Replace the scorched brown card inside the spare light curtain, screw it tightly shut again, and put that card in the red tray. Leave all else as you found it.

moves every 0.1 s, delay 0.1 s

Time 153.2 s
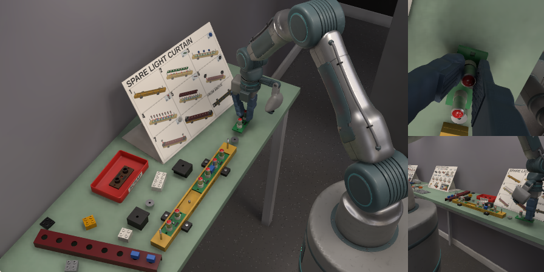C546 R535812576500600500587500452015e566677517

hold
hold
hold
R500485498
R499473495
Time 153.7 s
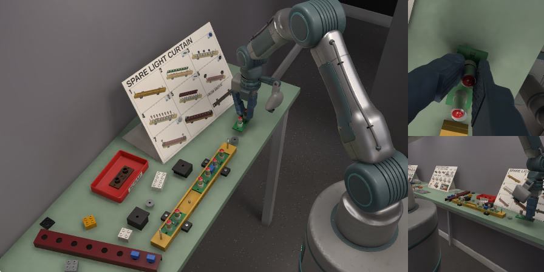C546 R535811576500600500587500452015e566676516

R492468484500500500500
R485474470499500499500
R478484459499500498500
R476493454
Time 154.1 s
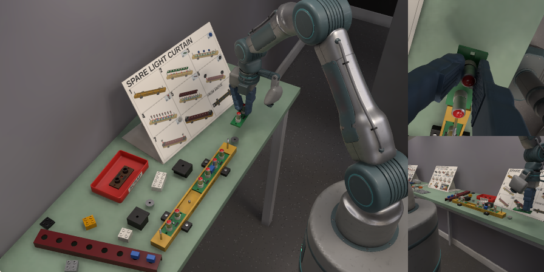C546 R532801571500600500587500451015e566670509

R476498452498500498500
R475498452
R475499452498501499500
R475499452499501499500
